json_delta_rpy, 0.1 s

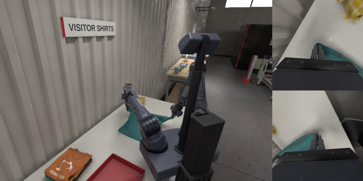R 371 -203 132, 34 8 -94, -92 -20 -35, 5. L 748 138 131, 22 3 -98, -28 -96 -9, 2. Base. Camera -596 562 889, 86 -34 -39, -35 -93 4

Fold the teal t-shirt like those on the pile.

{"right": {"position": {"x": 0.9, "y": -1.5, "z": -2.1}, "grip": 0.06}, "left": {"position": {"x": 1.8, "y": -1.6, "z": -1.5}, "rotation": {"roll": -0.2, "pitch": -0.2, "yaw": 0.0}, "grip": 0.00}}
